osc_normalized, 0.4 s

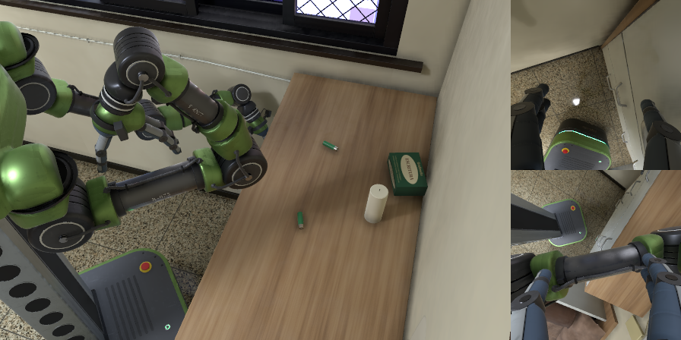R 265 -209 1205, 8 6 -99, 99 -15 7, 126, tips 0 -75 146, 12 74 147, -12 74 147. L 715 224 577, 6 -2 -100, 39 -92 4, 126, tips 0 75 145, 12 -74 147, -12 -74 147. Camera 241 -862 1869, 24 59 -77, 90 -44 -5

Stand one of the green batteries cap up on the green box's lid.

[-0.001, -0.004, 0.217, 0.000, 0.000, 0.000, -1.00, 0.000, 0.000, 0.000, 0.000, 0.000, 0.000, 0.000, 0.000, 0.000, -0.002, 0.004, 0.219, 0.000, 0.000, 0.000, -1.00, 0.000, 0.000, 0.000, 0.000, 0.000, 0.000, 0.000, 0.000, 0.000]
